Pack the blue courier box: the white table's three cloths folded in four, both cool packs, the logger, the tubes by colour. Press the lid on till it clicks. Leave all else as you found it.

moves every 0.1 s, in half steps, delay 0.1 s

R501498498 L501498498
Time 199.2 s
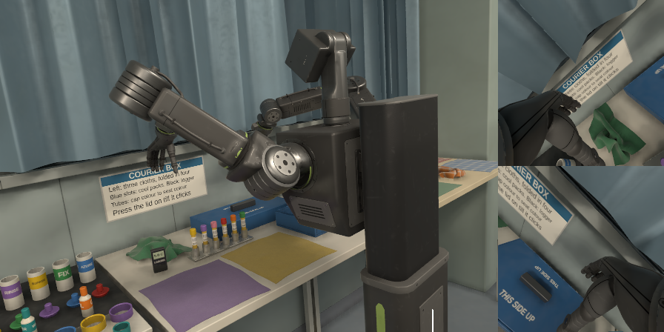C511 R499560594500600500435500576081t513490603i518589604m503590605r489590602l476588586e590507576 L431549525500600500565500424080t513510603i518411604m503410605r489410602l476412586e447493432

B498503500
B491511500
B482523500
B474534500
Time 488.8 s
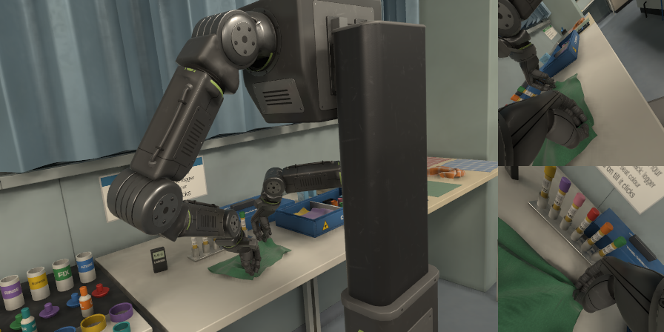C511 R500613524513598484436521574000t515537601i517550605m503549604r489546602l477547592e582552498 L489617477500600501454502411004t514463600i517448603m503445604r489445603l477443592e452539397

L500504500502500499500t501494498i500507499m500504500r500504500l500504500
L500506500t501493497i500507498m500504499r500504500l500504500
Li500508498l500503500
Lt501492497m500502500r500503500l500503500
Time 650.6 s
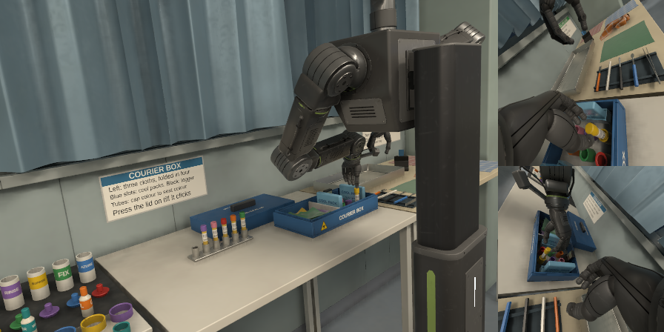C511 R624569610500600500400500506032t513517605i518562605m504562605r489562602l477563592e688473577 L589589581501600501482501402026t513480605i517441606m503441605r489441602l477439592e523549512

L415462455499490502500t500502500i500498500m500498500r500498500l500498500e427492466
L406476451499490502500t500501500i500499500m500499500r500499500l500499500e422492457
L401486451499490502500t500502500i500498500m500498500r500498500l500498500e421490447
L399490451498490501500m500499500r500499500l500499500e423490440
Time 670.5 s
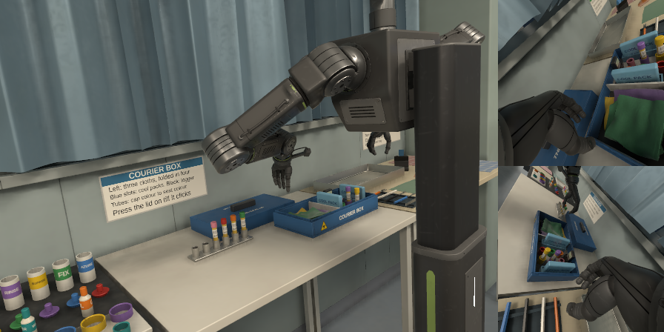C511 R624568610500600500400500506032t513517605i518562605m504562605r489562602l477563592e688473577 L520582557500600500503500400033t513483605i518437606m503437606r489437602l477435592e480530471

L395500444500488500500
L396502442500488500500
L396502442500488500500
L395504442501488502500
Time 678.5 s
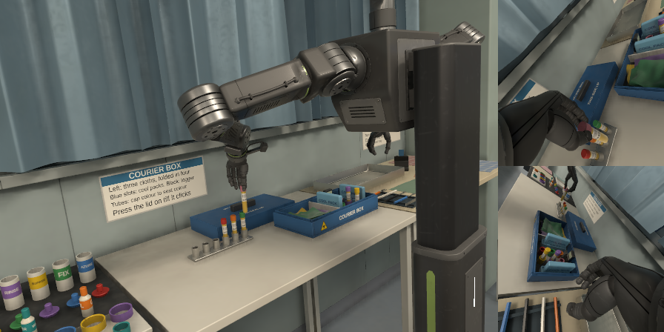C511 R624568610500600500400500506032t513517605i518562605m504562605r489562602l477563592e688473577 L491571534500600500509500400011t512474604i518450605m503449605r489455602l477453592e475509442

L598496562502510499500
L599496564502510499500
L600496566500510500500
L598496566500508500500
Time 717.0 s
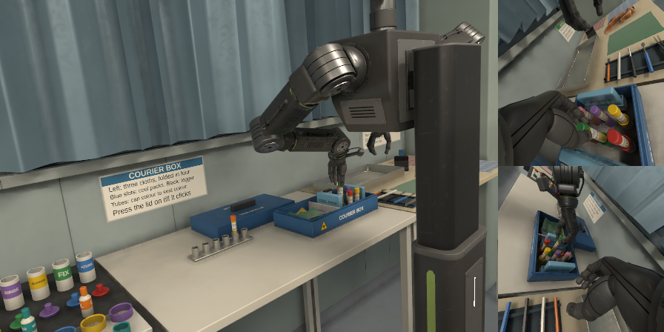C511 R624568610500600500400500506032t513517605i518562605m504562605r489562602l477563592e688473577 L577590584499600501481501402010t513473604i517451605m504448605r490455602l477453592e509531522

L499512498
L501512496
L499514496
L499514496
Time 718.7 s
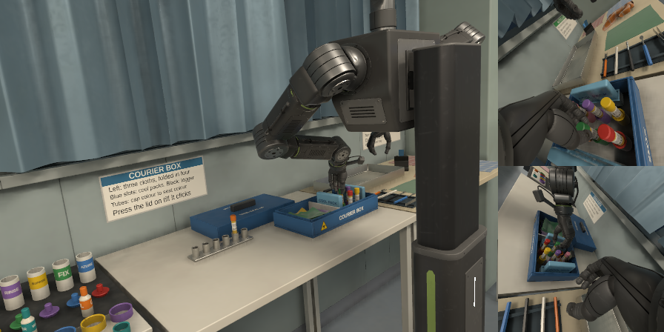C511 R624568610500600500400500506032t513517605i518562605m504562605r489562602l477563592e688473577 L577597584499600501481501402011t513473604i518451606m503448605r490455602l477453592e511535520

Lt500501500i500498500m500498500r500498500l500498500
Lt500501500i500498500m500498500r500497500l500497500
Lt500502500i500497500m500497500r500496500l500496500
Lt500504500i500493500m500495500r500492500l500494500
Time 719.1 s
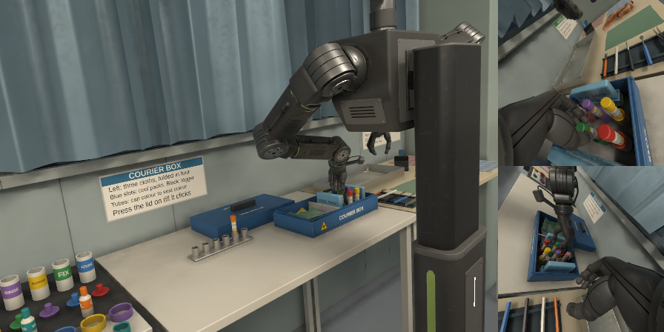C511 R624568610500600500400500506032t513517605i518562605m504562605r489562602l477563592e688473577 L577597584499600501481501402015t513475604i518449606m503445605r490452602l477450592e511535520

Lm500498500r500491500l500493500
Lr500493500l500493500
Ll500495500
L499492496
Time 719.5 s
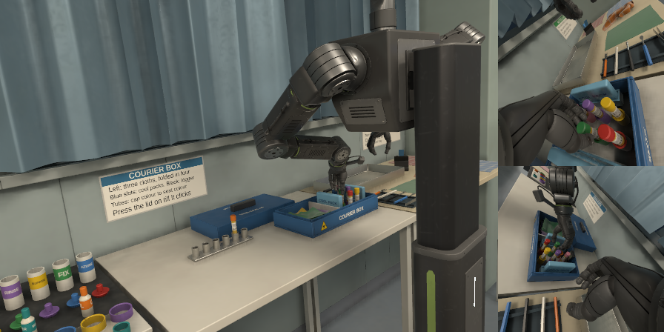C511 R624568610500600500400500506032t513517605i518562605m504562605r489562602l477563592e688473577 L577597584499600501481501402023t513479604i518442606m503442605r490443602l477442592e511535520

L499478496
L494460494t500501500m500499500r500499500l499499500
L486444490500498500500e475472506
L466438479500496500500t500502500i500498500m500498500r500497500l500498500e459466496
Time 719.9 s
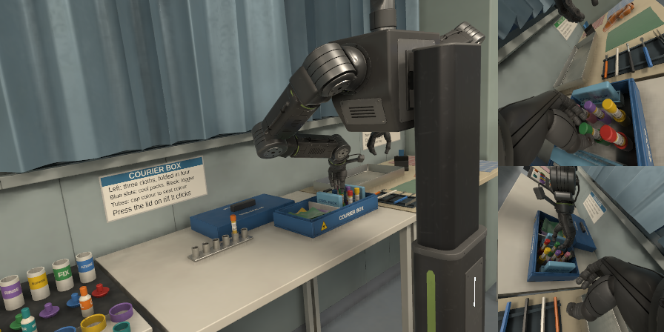C511 R624569610500600500400500506032t513517605i518562605m504562605r489562602l477563592e688473577 L577593584499600501481501402024t513479604i518442606m503442605r490442602l477440592e509533521

L444442467499492498500t500502500m500498500r500498500e439466479
L422454457498490499500t500503500i500498500m500498500r500498500l500498500
L410468452498488499500t500502500
L404480452498488501500t500502500i500498500m500498500r500498500l500498500
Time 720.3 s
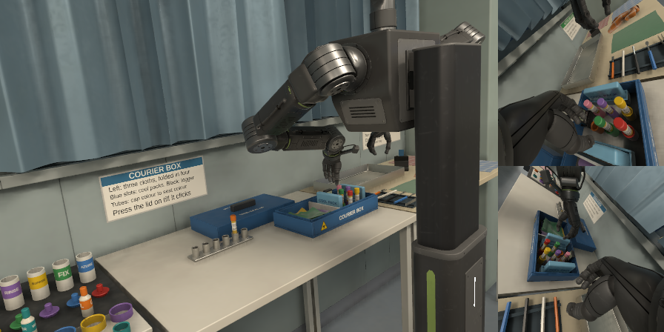C511 R624569610500600500400500506032t513517605i518562605m504562605r489562602l477563592e688473577 L569585580500600501485501401029t512481604i518440606m503440605r490439602l477438592e499528516

L402486453500488500500m500499500
L400490453500488500500m500499500e431476431
L398492454500488500500l500499500
L396494452500488500500t500501500m500499500r500499500
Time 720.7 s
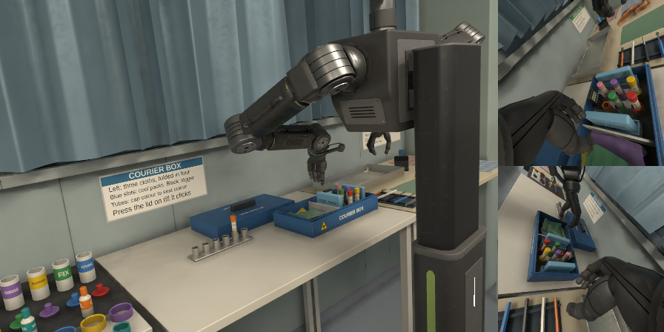C511 R624568610500600500400500506032t513517605i518562605m504562605r489562602l477563592e688473577 L553583573500600501491501400031t512483604i518438606m503438605r490438602l477436592e488525505

L394494453500488500500
L394496453500488500500
L394496453500488500500e451466417
L394498453498488501500
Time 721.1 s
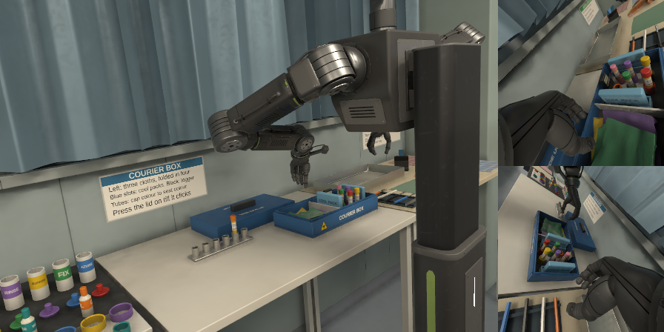C511 R624568610500600500400500506032t513517605i518562605m504562605r489562602l477563592e688473577 L537582566500600501498501400033t512483604i518438606m503438605r490437602l477436592e479521491

L396498452498486501500
L395500451498486501500
L395502451500486500500
L395504451500486500500
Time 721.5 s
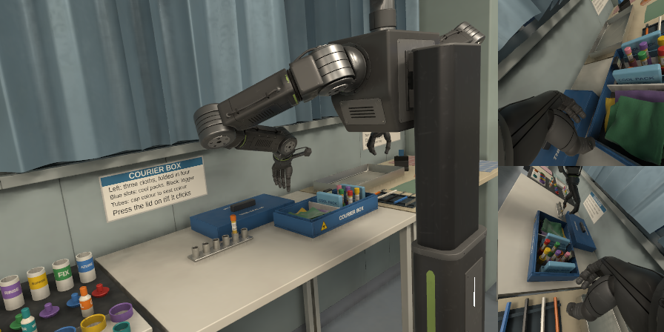C511 R624568610500600500400500506032t513517605i518562605m504562605r489562602l477563592e688473577 L520582559500600500505500400033t512483604i518438606m503438605r490437602l477436592e474516478

L393506451501484502500
L395506451500484500500e487466422
L395508451500486500500
L397510452500488500500
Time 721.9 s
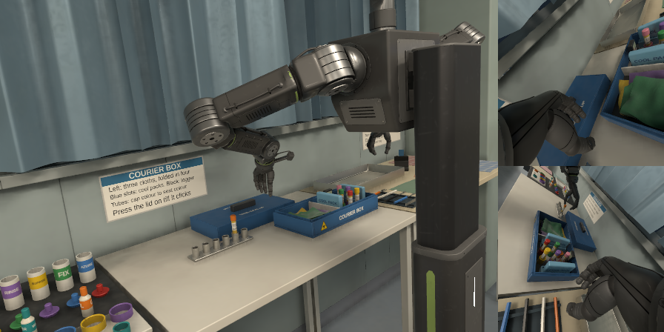C511 R624568610500600500400500506032t513517605i518562605m504562605r489562602l477563592e688473577 L504583551500600501513501401033t512483604i518438606m503438605r490437602l477436592e472512465

L398512454500490500500
L402516453501492502500
L402520453501494502500
L412530458
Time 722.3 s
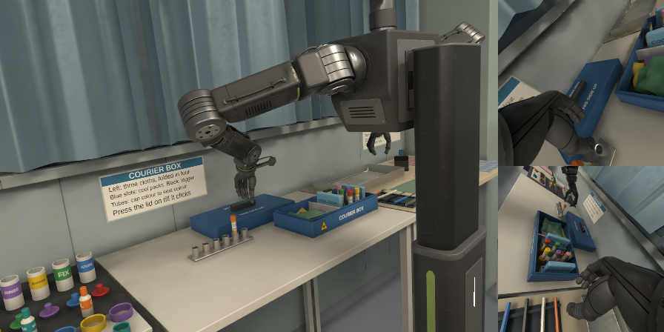C511 R624568610500600500400500506032t513517605i518562605m504562605r489562602l477563592e688473577 L488585544500600501518501402033t512483604i518438606m503438605r490437602l477436592e472508456

L427546466
L451554475
L472556483
L487544491
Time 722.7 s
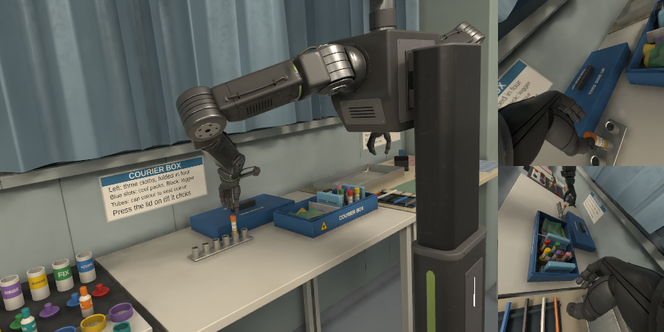C511 R624568610500600500400500506032t513517605i518562605m504562605r489562602l477563592e688473577 L477592539500600501519501402033t512483604i518438606m503438605r490437602l477436592e472509453

hold
hold
hold
hold
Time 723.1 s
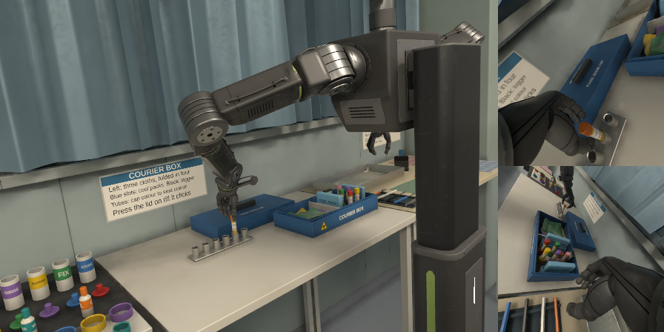C511 R624568610500600500400500506032t513517605i518562605m504562605r489562602l477563592e688473577 L476597539499600501519501402033t512483604i518438606m503438605r490437602l477436592e473511454

hold
hold
hold
L504500499
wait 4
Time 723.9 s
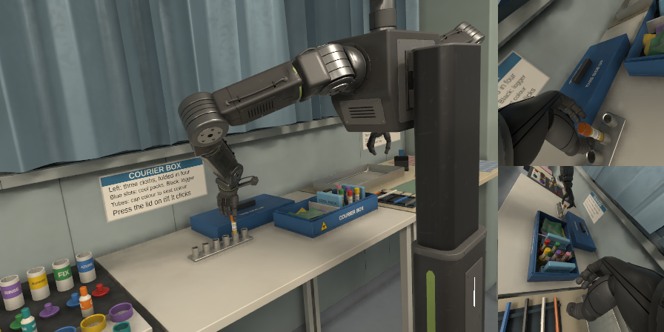C511 R624568610500600500400500506032t513517605i518562605m504562605r489562602l477563592e688473577 L477597539499600501519501402033t512483604i518438606m503438605r490437602l477436592e473511454

Lt500495500i500507499m500505500r500505500l500504500
hold
Li500506500m500505500r500505500
Lt500496500i500504500m500505500r500505500l500504500
Lt500496500i500504500m500505500r500505500l500504500
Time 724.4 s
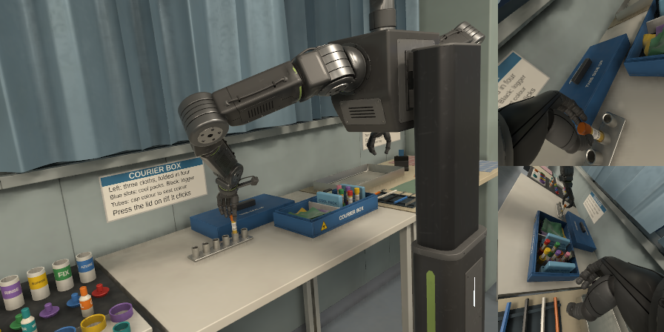C511 R624568610500600500400500506032t513517605i518562605m504562605r489562602l477563592e688473577 L477597539499600501519501402021t512478604i518446605m503444605r490443602l477440592e473511454

Lt500496500i500505500m500505500r500505500l500504500
Lt500496500i500505500m500505500r500505500l500505500
Lt501500500i500503500m500503500r500505500l500506500
Lt501494498i500502499m500501499r500506500l500507500
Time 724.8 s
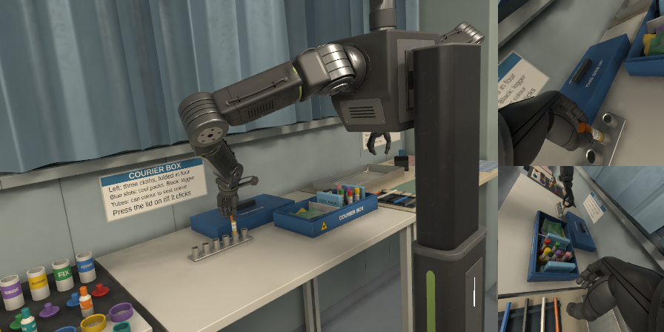C511 R624568610500600500400500506032t513517605i518562605m504562605r489562602l477563592e688473577 L477597539499600501519501402014t512476605i518450606m503449606r490450602l477447592e473511454

Lt501488496i499504498m500502498r500504500
Lt501484495i499506497
Lt501487496m500504498
Li500508497m500506498r500501500l500501500
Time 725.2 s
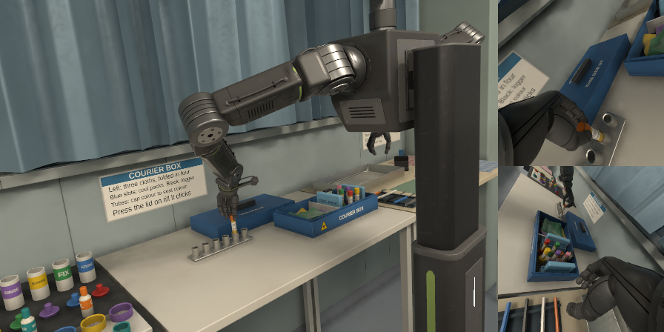C511 R624568610500600500400500506032t513517605i518562605m504562605r489562602l477563592e688473577 L477597539499600501519501402011t513473604i517450605m503448605r490454602l477452592e473511454

Lt500489497
hold
Li499507498
hold
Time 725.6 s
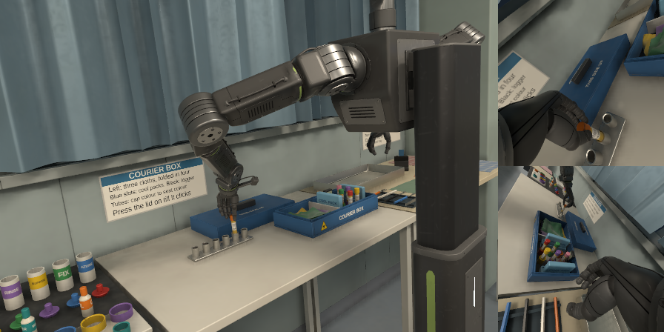C511 R624568610500600500400500506032t513517605i518562605m504562605r489562602l477563592e688473577 L477597539499600501519501402011t513473604i518451605m503448605r490454602l477452592e473511454

hold
L499496498
L499492498
L501488498
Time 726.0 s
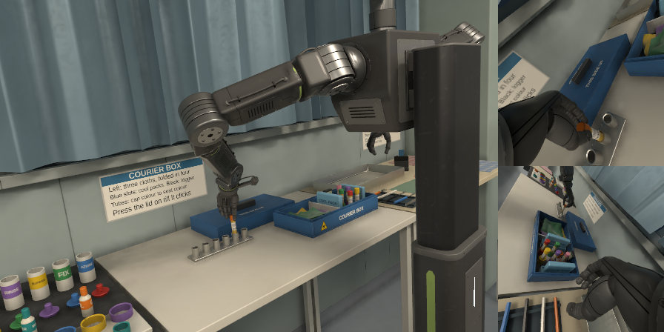C511 R624568610500600500400500506032t513517605i518562605m504562605r489562602l477563592e688473577 L477596539499600501519501402011t513473604i517451605m503448605r490454602l477452592e473511454

L501486498
L501484498
L499482498
L499482498
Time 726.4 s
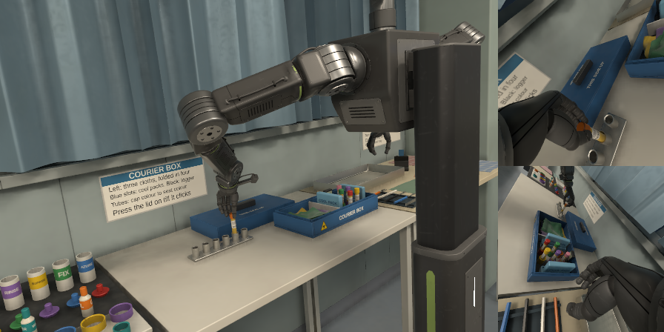C511 R624568610500600500400500506032t513517605i518562605m504562605r489562602l477563592e688473577 L477594539499600501519501402011t513473604i517451605m503448605r490454602l477452592e472510453

L501482498e496484501
L501484498
L501482498
L501484498t499488496
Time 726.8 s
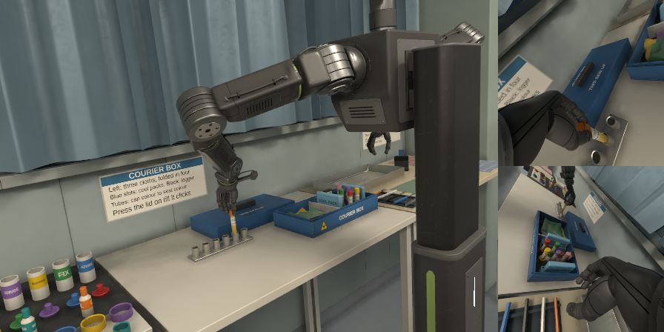C511 R624568610500600500400500506032t513517605i518562605m504562605r489562602l477563592e688473577 L477592539499600501519501402011t513473604i517451605m503448605r490454602l477452592e472508453

L502482499
L500482500
L499484498
L499484498
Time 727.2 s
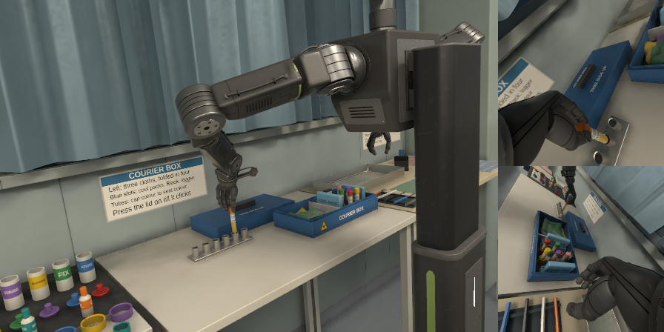C511 R624568610500600500400500506032t513517605i518562605m504562605r489562602l477563592e688473577 L477589539499600501519501402011t512473604i517451605m503448605r490454602l477452592e472506452

L499484498
L501482498
L501486498
L501490498
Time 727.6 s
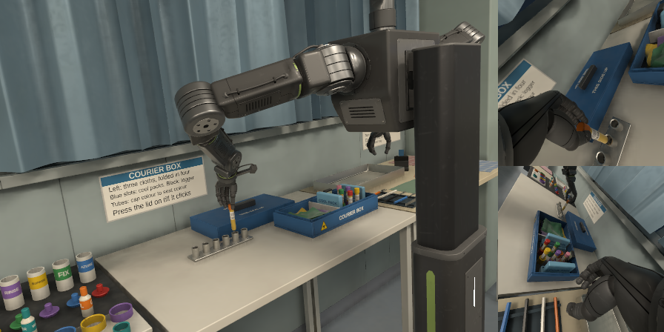C511 R624568610500600500400500506032t513517605i518562605m504562605r489562602l477563592e688473577 L477587539499600501519501402011t512473604i517451605m503448605r490454602l477452592e472505451

hold
hold
hold
L505486494
L509472489
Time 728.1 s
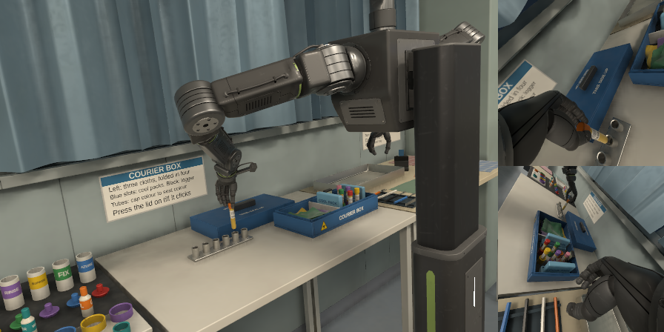C511 R624568610500600500400500506032t513517605i518562605m504562605r489562602l477563592e688473577 L477586539499600501519501402011t512473604i517451605m503448605r490454602l477452592e472505451

L519452482
L531440478
L554438486499504498500
L577442499499506498500
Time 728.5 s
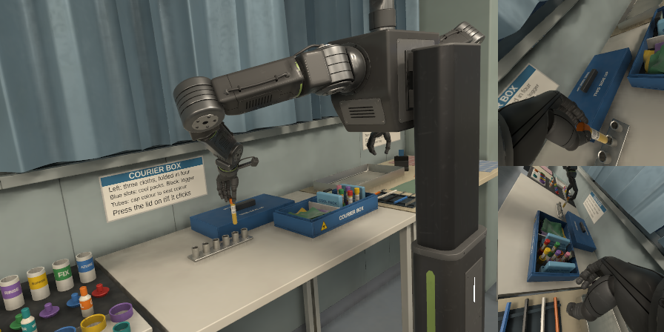C511 R624568610500600500400500506032t513517605i518562605m504562605r489562602l477563592e688473577 L480579537499600501519501402011t512473604i517451605m503448605r490454602l477452592e472502446

L600452518500510500500
L609462534500512500500
L609474542500514500500e488512571
L604484548500514500500e488514583
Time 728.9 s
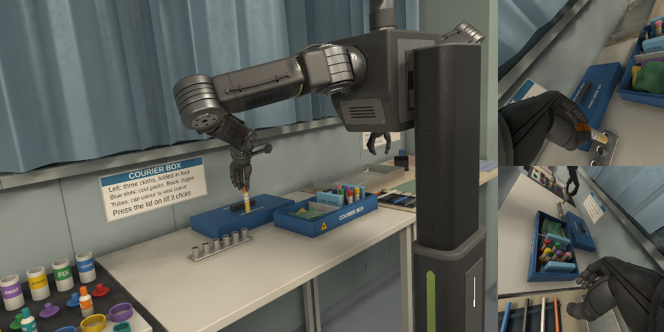C511 R624568610500600500400500506032t513517605i518562605m504562605r489562602l477563592e688473577 L494572540499600501514501401011t512473604i517451605m503448605r490454602l477452592e471503452

L599490551500512500500
L597492556500512500500
L598494560501512498500
L596494563501514498500m501507497
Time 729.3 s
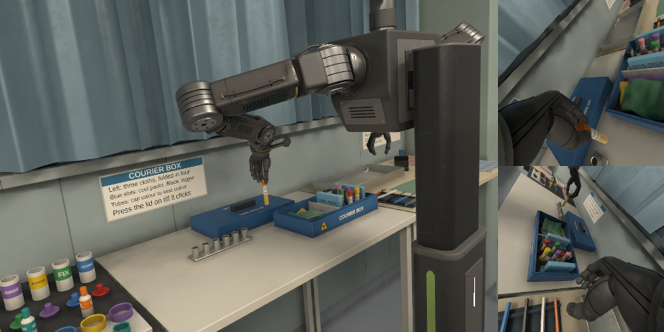C511 R624568610500600500400500506032t513517605i518562605m504562605r489562602l477563592e688473577 L509570548499600500507500400011t512473604i517451605m503448605r490454602l477452592e470506467

L597496564502514499500e516524612
L597496564502514499500e522520614
L597496564500512500500
L597496564500512500500
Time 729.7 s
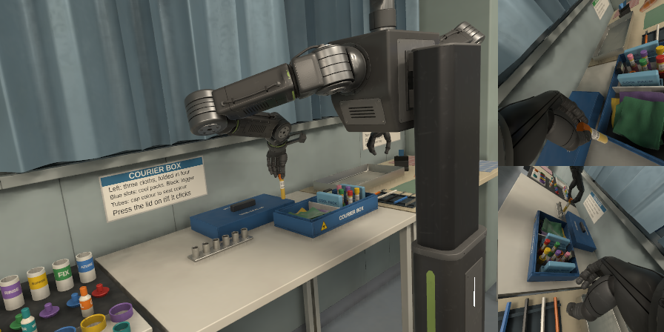C511 R624568610500600500400500506032t513517605i518562605m504562605r489562602l477563592e688473577 L524570559500600501500501400011t512473604i517451605m503448605r490454602l477452592e473510484

L595498565500514500500
L595498565502514499500e549516604
L595498565502514499500e554512603
L596498567502516499500e559510599
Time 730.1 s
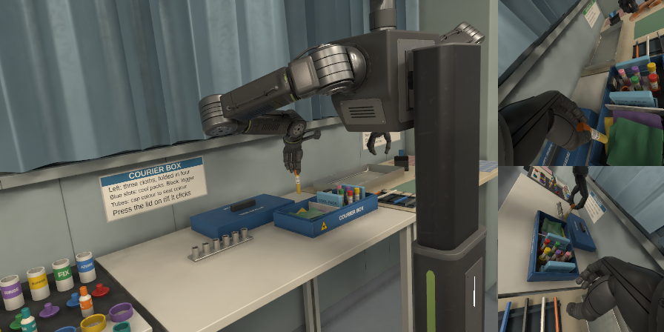C511 R624568610500600500400500506032t513517605i518562605m504562605r489562602l477563592e688473577 L539570569500600500493500400011t512473604i517451605m503448605r490454602l477452592e480512501

L596500567502516499500e564510593
L594502568502516499500e569508588
L591504566502514499500
L589508565502510499500
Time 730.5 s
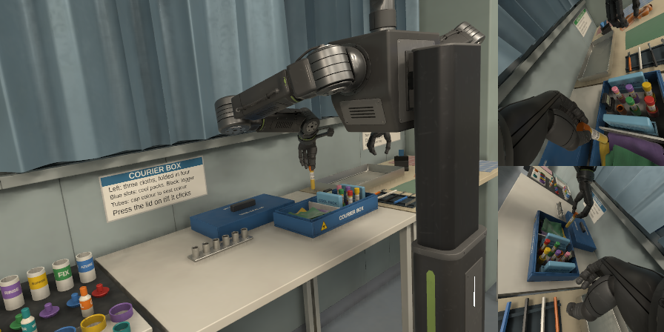C511 R624568610500600500400500506032t513517605i518562605m504562605r489562602l477563592e688473577 L554570580500600500485500401011t512473604i517451605m503448605r490454602l477452592e490514515

L586522562
L580540557
L562560544
L537572526e555540521
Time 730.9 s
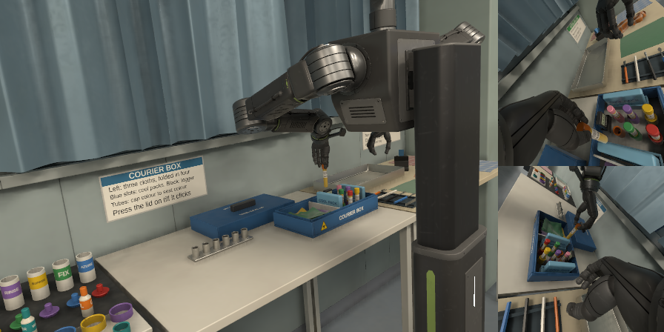C511 R624569610500600500400500506032t513517605i518562605m504562605r489562602l477563592e688473577 L567574591500600500481500402011t512473604i517451605m503448605r490454602l477452592e503518525

L518570511
L505560503
L501540498
hold
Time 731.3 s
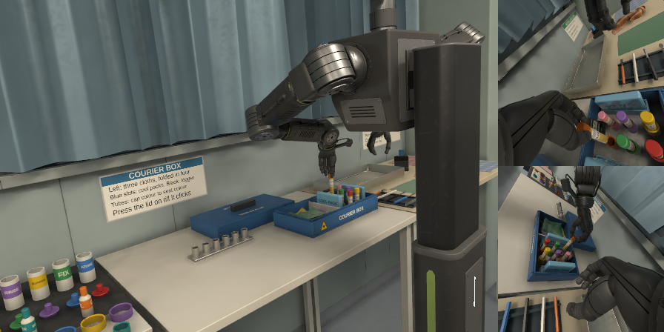C511 R624568610500600500400500506032t513517605i518562605m504562605r489562602l477563592e688473577 L571585593500600501481501402011t512473604i517451605m503448605r490454602l477452592e507523525

L499508496
hold
hold
hold
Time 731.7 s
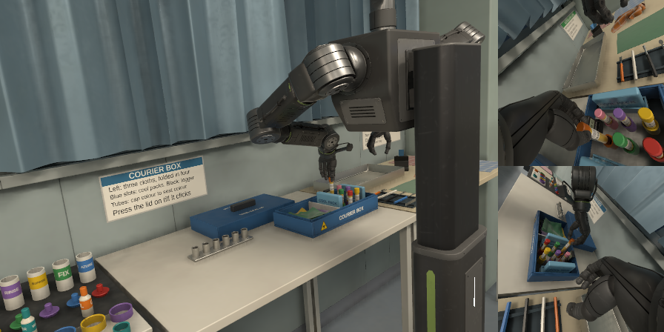C511 R624568610500600500400500506032t513517605i518562605m504562605r489562602l477563592e688473577 L571587593500600501481501402011t512473604i517451605m503448605r490454602l477452592e507524525

hold
hold
Lt501489497i500506498
L499498496
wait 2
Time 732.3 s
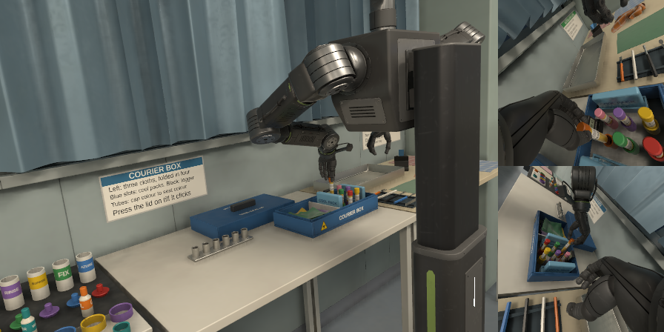C511 R624568610500600500400500506032t513517605i518562605m504562605r489562602l477563592e688473577 L571587593500600501481501402011t512473604i518451605m503448605r490454602l477452592e507524525

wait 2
L503502495502500501500
L502504493
L504508493505500503500
L502510493
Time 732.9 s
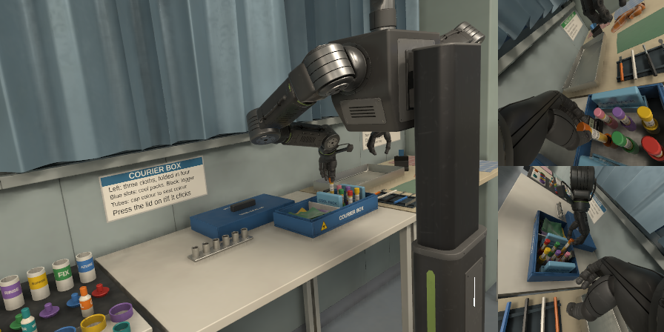C511 R624568610500600500400500506032t513517605i518562605m504562605r489562602l477563592e688473577 L571587593499600502481502402011t512473604i518451605m503448605r490454602l477452592e507525525

L501512496
L501512496
L501512498
L501512498
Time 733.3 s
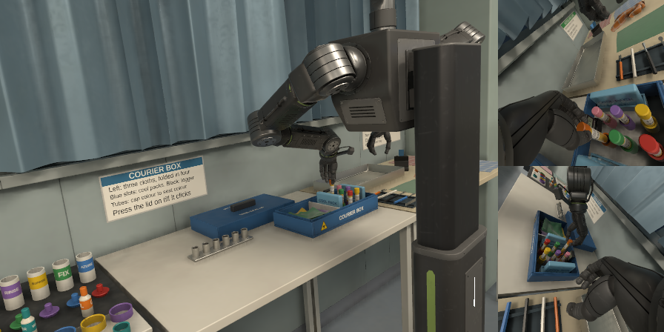C511 R624568610500600500400500506032t513517605i518562605m504562605r489562602l477563592e688473577 L571589592499600503481503402011t512473604i518451605m503448605r490454602l477452592e508526524

L499512498
L499512496
L499512496
L499512496e506518494
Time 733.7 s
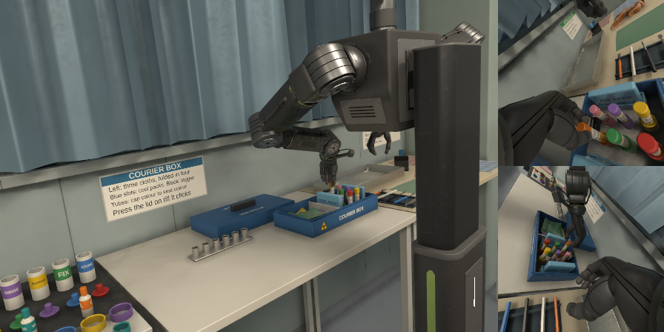C511 R624568610500600500400500506032t513517605i518562605m504562605r489562602l477563592e688473577 L571591592499600503481503402011t512473604i518451605m503448605r490454602l477452592e509527524

L499512498e507524489
L499514498e509526489
L499514498
L501514496
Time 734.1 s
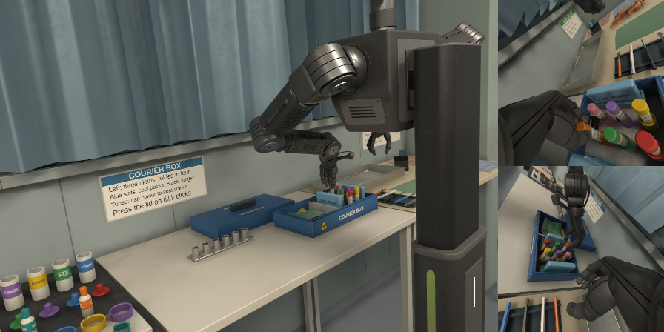C511 R624568610500600500400500506032t513517605i518562605m504562605r489562602l477563592e688473577 L571594593499600503481503402011t512473604i518451605m503448605r490454602l477452592e510531522

L499514498
L501514498
L499512498
L501508496
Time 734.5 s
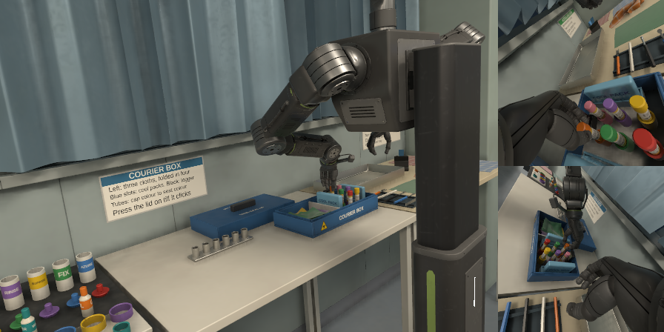C511 R624568610500600500400500506032t513517605i518562605m504562605r489562602l477563592e688473577 L571596593499600503481503402011t512473604i518451605m503448605r490454602l477452592e510532522

hold
hold
L499500498
hold
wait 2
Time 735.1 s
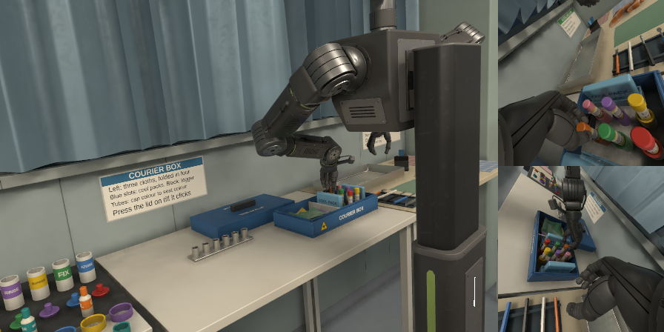C511 R624568610500600500400500506032t513517605i518562605m504562605r489562602l477563592e688473577 L571597592499600503481503402011t512473604i518451605m503448605r490454602l477452592e511533522

Lt500494498i500503499m501504498
Lt500501500i500501500m500501500
Li500499500m500499500r500499500l500499500
Lt500501500i500498500m500498500r500498500l500498500
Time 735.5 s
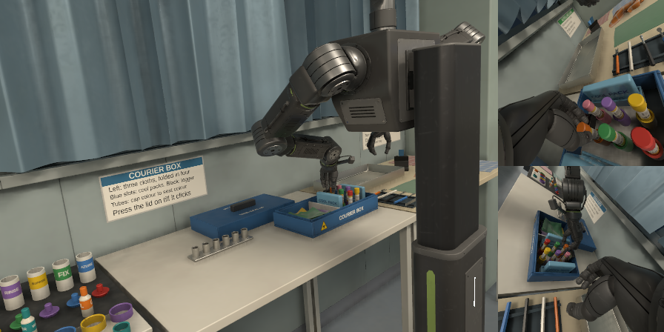C511 R624568610500600500400500506032t513517605i518562605m504562605r489562602l477563592e688473577 L571597593499600503481503402013t512475604i518451605m503448606r490454602l477452592e511533522

Lt500501500i500497500m500497500r500497500l500497500
Lt500502500i500497500m500497500r500496500l500496500
Lt500504500i500494500m500496500r500492500l500494500
Lt501503500r500491500l500493500
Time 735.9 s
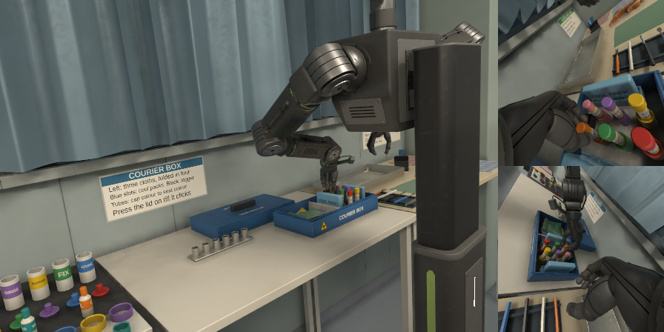C511 R624569610500600500400500506032t513517605i518562605m504562605r489562602l477563592e688473577 L571597593499600503481503402019t512477604i518446605m503444605r490449602l477447592e511533522

Lr500493500l500493500
hold
L499490496
L499478496
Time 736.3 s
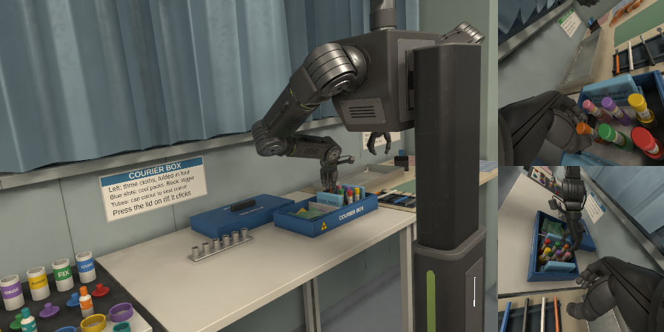C511 R624568610500600500400500506032t513517605i518562605m504562605r489562602l477563592e688473577 L571597592499600503481503402024t513479604i518443605m503442605r490442602l478441592e511533522

L495462497500498500500i500499500
L489448497499494498500
L468446497500486494500t500502500i500498500m500499500r500498500l499498500
L441450497500474487500e454480480
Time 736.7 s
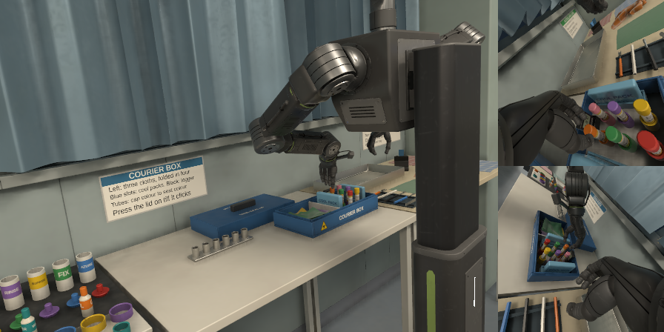C511 R624569610500600500400500506032t513517605i518562605m504562605r489562602l477563592e688473577 L569590592500600503484503401025t513479604i518442605m503442605r490442602l477440592e508530521

L418460498500466485500t500503500i500497500m500497500r500497500l500497500
L405474496500464487500
L400484495501466489500t500503500i500497500m500497500r500497500l500497500
L398492494502468493500
